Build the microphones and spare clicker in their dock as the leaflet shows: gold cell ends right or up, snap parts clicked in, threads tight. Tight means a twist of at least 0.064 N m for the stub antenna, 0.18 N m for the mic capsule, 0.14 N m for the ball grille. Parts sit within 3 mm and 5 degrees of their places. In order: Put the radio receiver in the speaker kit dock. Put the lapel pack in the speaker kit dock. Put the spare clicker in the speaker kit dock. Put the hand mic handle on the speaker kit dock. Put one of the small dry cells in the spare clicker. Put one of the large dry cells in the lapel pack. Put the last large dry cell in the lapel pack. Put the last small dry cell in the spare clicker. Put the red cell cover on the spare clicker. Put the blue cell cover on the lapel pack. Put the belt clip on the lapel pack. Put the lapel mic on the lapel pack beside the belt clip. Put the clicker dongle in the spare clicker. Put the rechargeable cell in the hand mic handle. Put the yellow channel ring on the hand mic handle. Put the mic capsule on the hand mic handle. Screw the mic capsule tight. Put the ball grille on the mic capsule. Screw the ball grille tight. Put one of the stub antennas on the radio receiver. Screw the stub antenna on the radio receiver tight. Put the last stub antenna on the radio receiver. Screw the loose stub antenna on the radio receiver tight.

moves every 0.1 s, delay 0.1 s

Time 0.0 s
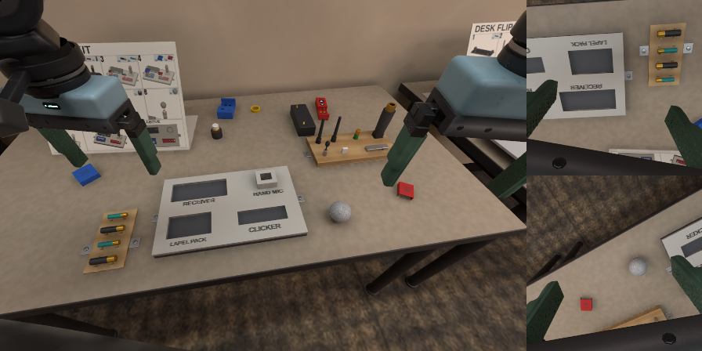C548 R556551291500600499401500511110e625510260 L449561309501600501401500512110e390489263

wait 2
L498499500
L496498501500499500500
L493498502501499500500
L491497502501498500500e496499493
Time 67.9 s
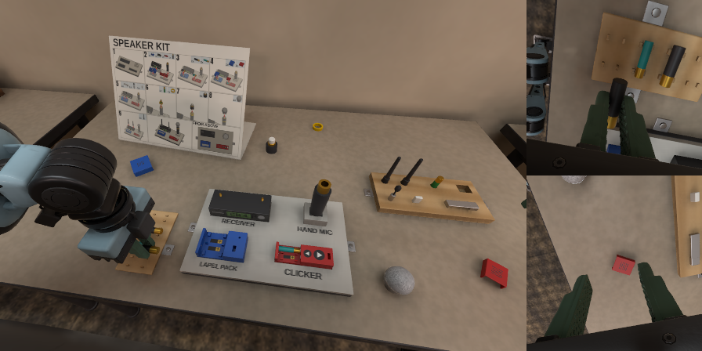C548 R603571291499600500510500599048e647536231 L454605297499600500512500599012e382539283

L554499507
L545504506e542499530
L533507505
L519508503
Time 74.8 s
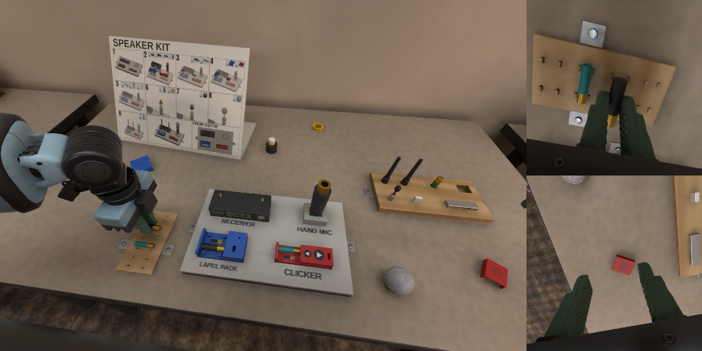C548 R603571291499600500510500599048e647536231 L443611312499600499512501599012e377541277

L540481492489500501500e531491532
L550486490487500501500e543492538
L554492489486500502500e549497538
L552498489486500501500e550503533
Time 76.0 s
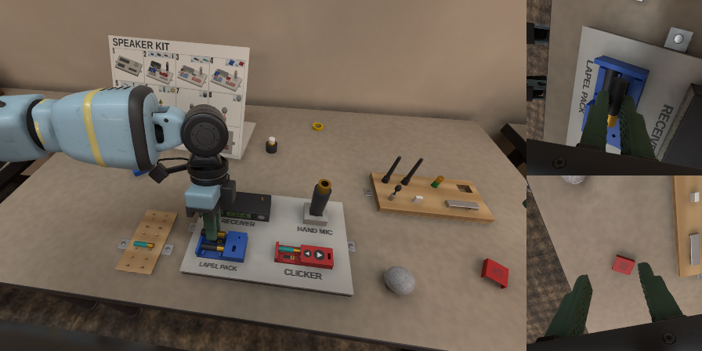C548 R603571291499600500510500599048e647536231 L480606304496594465511535593012e409542301

L500500500500500500500
L500500500500500499500
L500501500500500495500
L500503500499500492500
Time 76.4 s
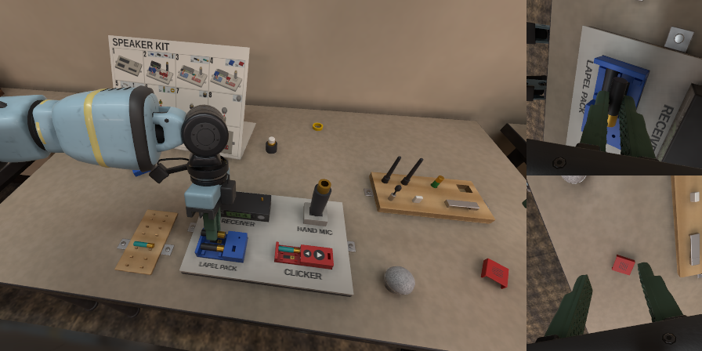C548 R603571291499600500510500599048e647536231 L480606304498593465512535593012e407543301

L500505500499500493500
L500505500
L499504500
L498503500500500501500
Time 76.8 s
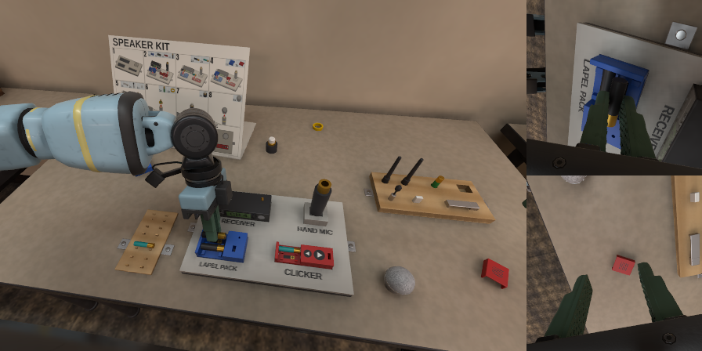C548 R603571291499600500510500599048e647536231 L480608304505593464514535593012e405545299

L499502500501500504500
L500503501501500506500
L500504501501500506500
L500505500501500504500
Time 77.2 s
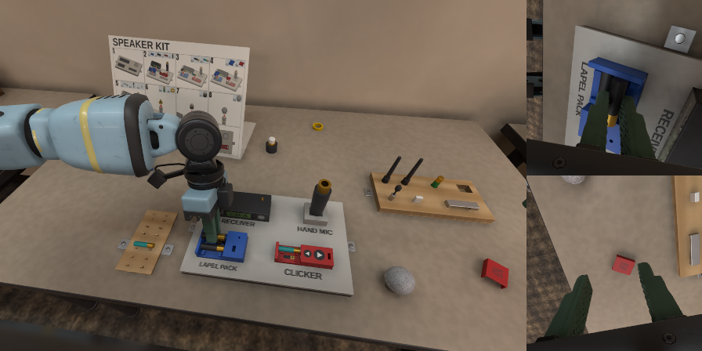C548 R603571291499600500510500599048e647536231 L479609304499594465512535593012e408544301

L500506499500500502500
L500507499
L501505500
hold
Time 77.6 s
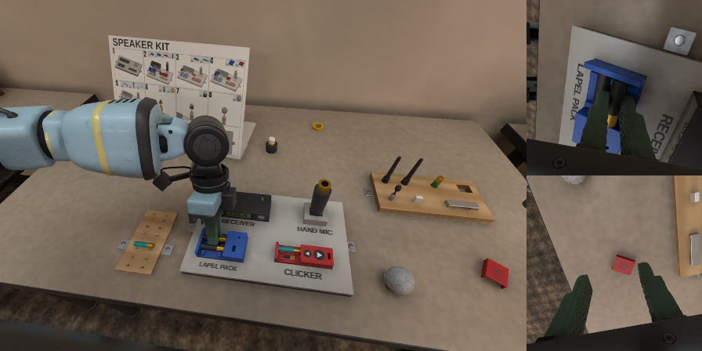C548 R603571291499600500510500599048e647536231 L479612304497594465511535593012e409545301

hold
L500500500
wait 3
L500500500500500500510
L500500500500500500507
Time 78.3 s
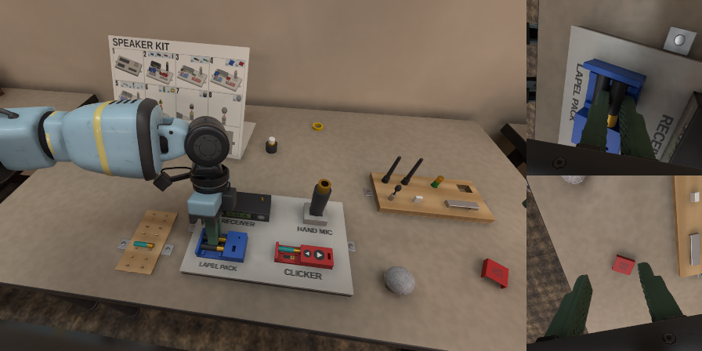C548 R603571291499600500510500599048e647536231 L479611304497594465511535593014e409545301

hold
hold
L500499501
L500496502
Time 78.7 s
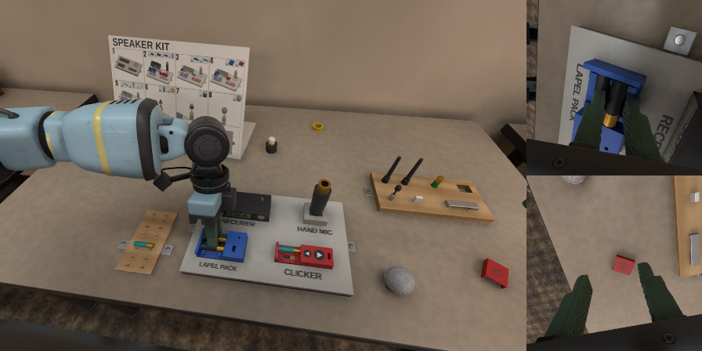C548 R603571291499600500510500599048e647536231 L479611304496594465511535593019e409545301

L500494502
L500493502
L501493502503500500500
L501496501510500499500
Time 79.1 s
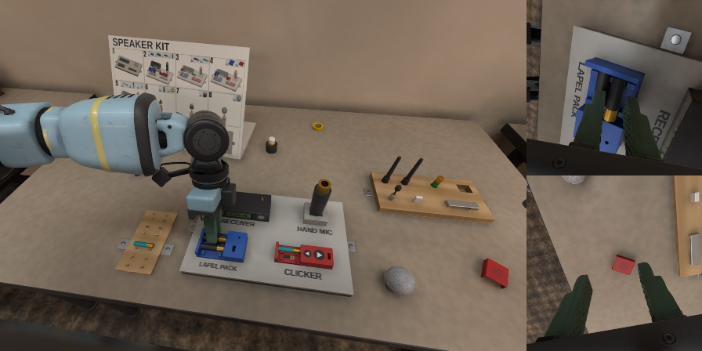C548 R603571291499600500510500599048e647536231 L480609305496594466511534593019e409544301

L500499499517500498480
L499499498520500498500
L500499498518500498500
L500500499513500498500
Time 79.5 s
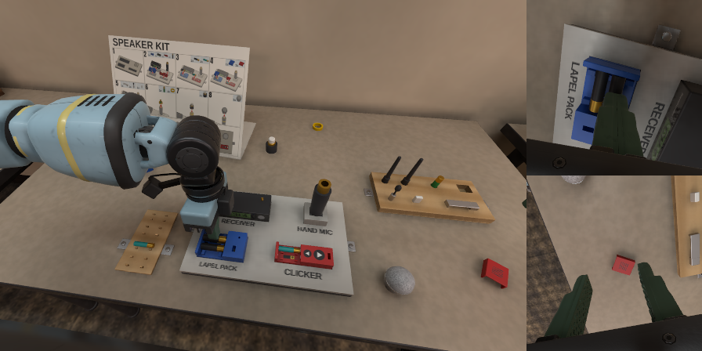C548 R603571291499600500510500599048e647536231 L480608305499600493512508599000e404541299

L500502499509500499500e498496499
L500505499
L500507499
L500508500
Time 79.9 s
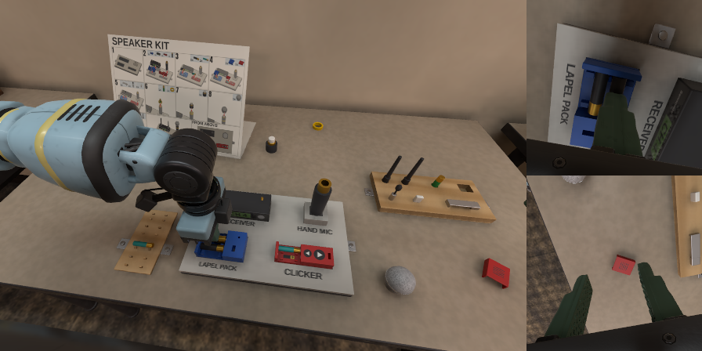C548 R603570291499600500510500599048e647536231 L479609304500600501512499599000e404540299

L500509500
L500507500
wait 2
L500501500
L498496500
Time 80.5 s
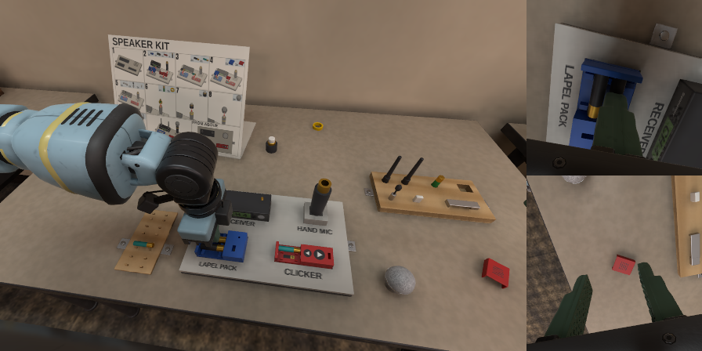C548 R603570291499600500510500599048e647536231 L480610304500600501512499599000e404540299

L492489500
L483483500500500499530
L470484500
L458488499500500500500e462492474
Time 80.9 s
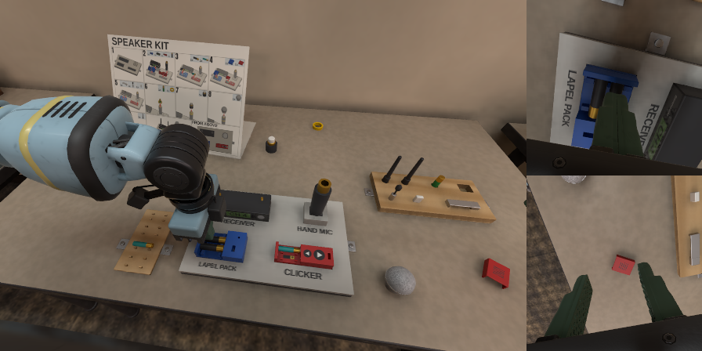C548 R603570291499600500510500599048e647536231 L474605304500600501512499599013e396538294

L448496499e455496465
L443504499e452503458
L448509499e459507459
L457509499e470506465
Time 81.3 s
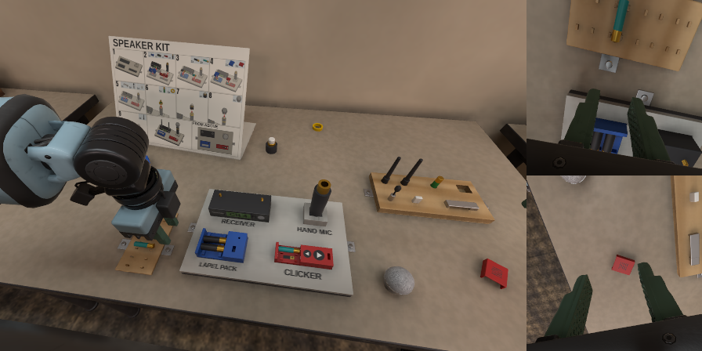C548 R603571291499600500510500599048e647536231 L452605304501600501511499599030e377539277

L470507500500501501500
L481506499
L491502500
hold
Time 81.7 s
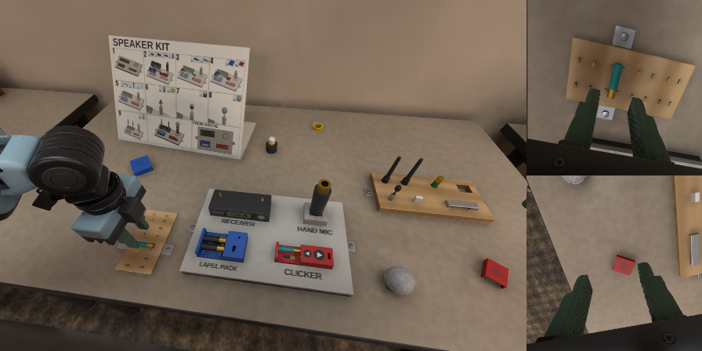C548 R603571291499600500510500599048e647536231 L440608303500600501512499599030e371540269

hold
hold
L500506500
L500513500
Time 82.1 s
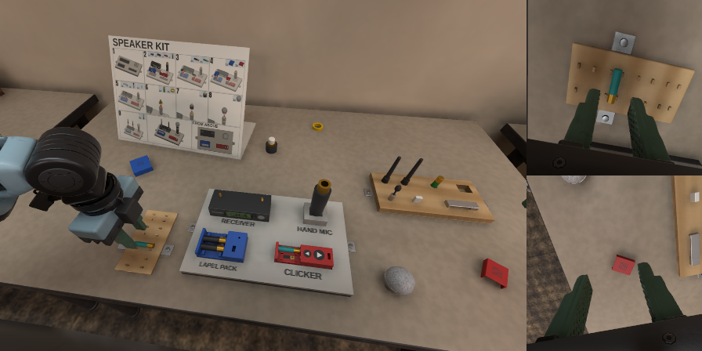C548 R603571291499600500510500599048e647536231 L440609303500600501512499599030e371541269

L500518500500499500500
L500519500
L500516500
L500511500
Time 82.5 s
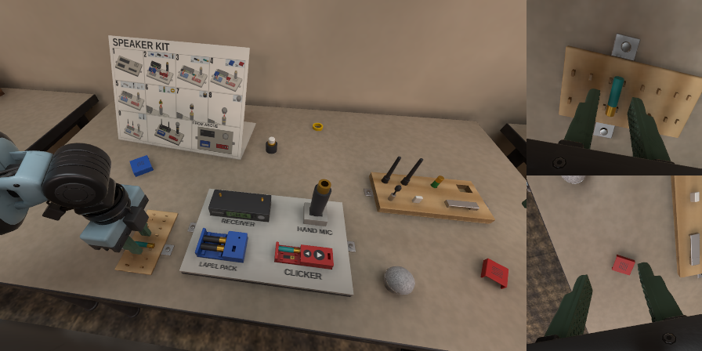C548 R603571291499600500510500599048e647536231 L440616303500600500512500599030e372543270

L500505500
L500502500
hold
L500500500500500500470
hold
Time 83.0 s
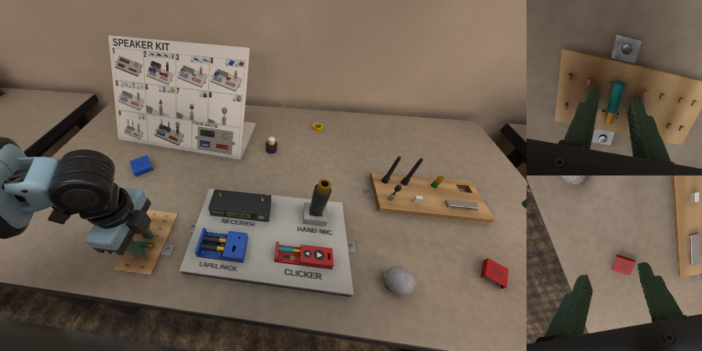C548 R603571291499600500510500599048e647536231 L440618303500600501512499599030e372544271

hold
hold
hold
hold
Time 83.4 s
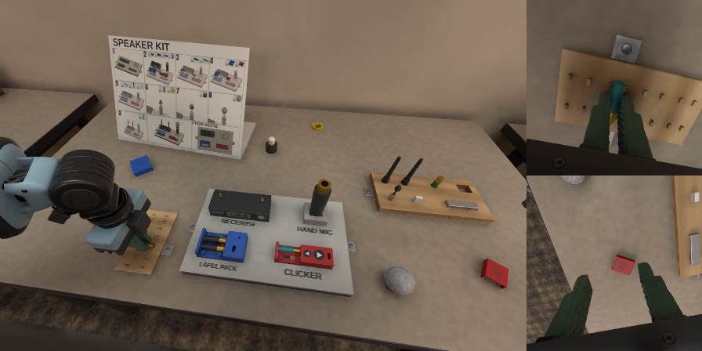C548 R603571291499600500510500599048e647536231 L440618303500600501512499599009e372544271

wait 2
L500496500
L501491500
L507485499501500500500
L515479498502500500500
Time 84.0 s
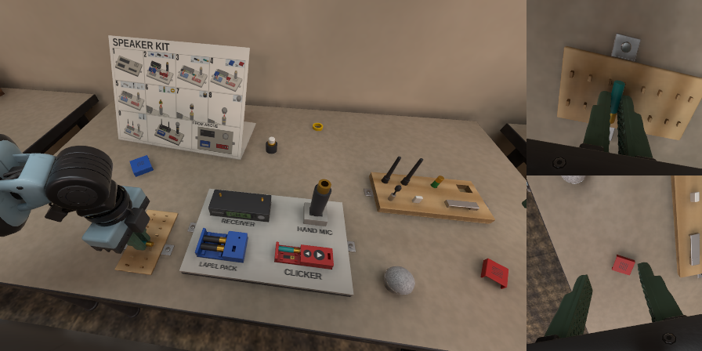C548 R603571291499600500510500599048e647536231 L441614303500600501512499599009e372543271

L528476498504500500500e514489519
L542477496505500499500e523488529
L553481495506500499500e536488539
L561485494508500499500
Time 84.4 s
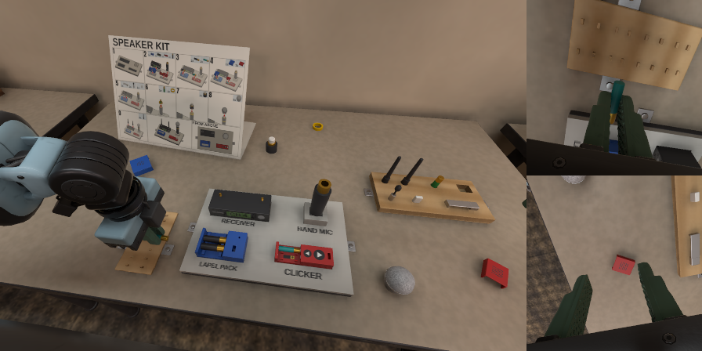C548 R603571291499600500510500599048e647536231 L458604302501600509511491599009e382538283

L564490493509501499500
L565493493509501498500
L565497493508500498500e570496534
L566499493508500498500e573496528
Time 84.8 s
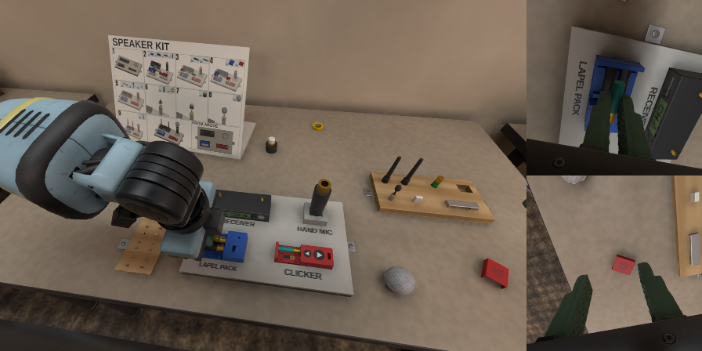C548 R603571291500600500510500599048e647536231 L486601299502598522512478597009e410536301

L564503493509500498500e574500520
L561507493508500498500e572505512
L551508495507500499500
L538511496505500499500
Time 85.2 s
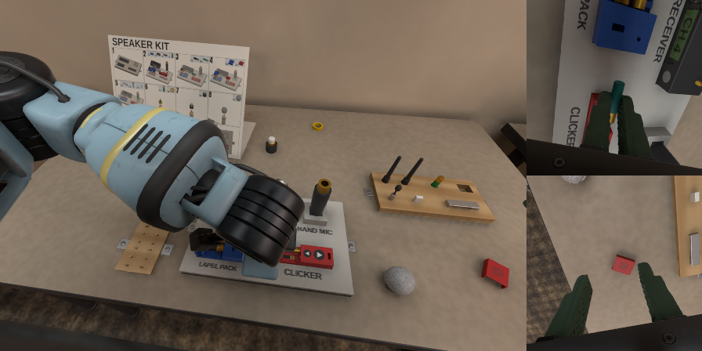C548 R603570291499600500510500599048e647536231 L512603296503594533511467594009e439537308

L523511498503501499500
L511509499502501499500
L503505500
L500502500
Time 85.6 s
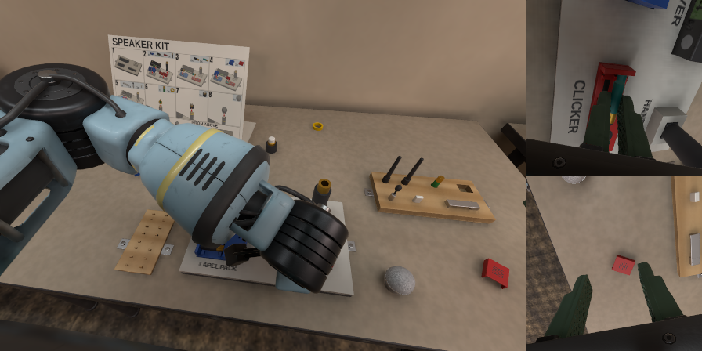C548 R603570291499600500510500599048e647536231 L518607296505593536511463592009e447539307

hold
hold
L500502500499499496500
L501504500499499493500
L501505500499499494500
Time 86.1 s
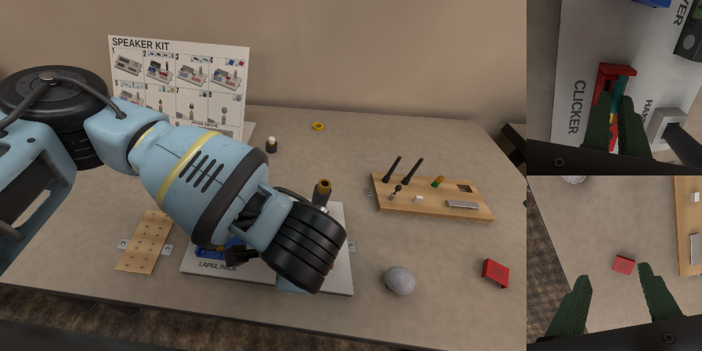C548 R603570291499600500510500599048e647536231 L518607296508593536509464593009e444541308

L500505500
L499504500
L498503500
L498503500501500503500
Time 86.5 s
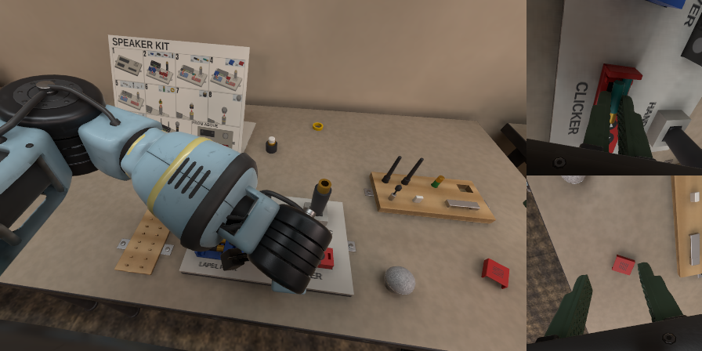C548 R603570291499600500510500599048e647536231 L518609296511593535507464593009e443543308

L500503500501500506500
L501504500501500507500
L500505501501500505500
L500505501
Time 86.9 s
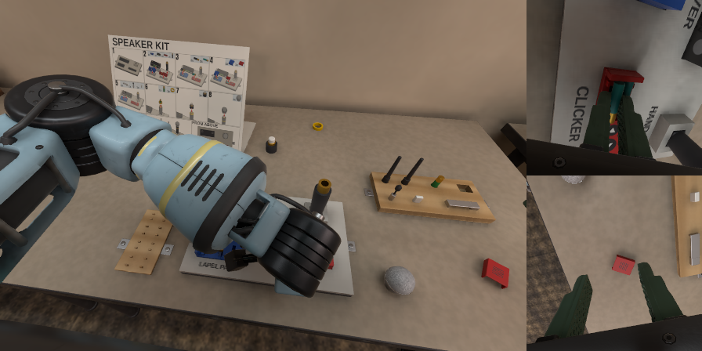C548 R603570291499600500510500599048e647536231 L518611296504593536510463593009e448542307

L500504500
hold
hold
L500500500
hold
